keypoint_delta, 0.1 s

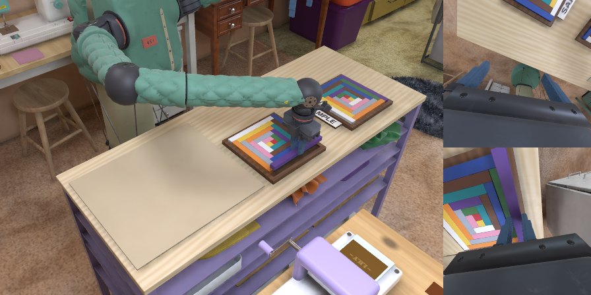R 238 909 996, 0 100 0, 64 0 -77, 19. L 295 693 1533, 0 100 0, -64 0 -77, 110. Camera 983, 0 67 74, 100 0 0

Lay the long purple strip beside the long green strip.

R505516504504499497498499503 L500500500
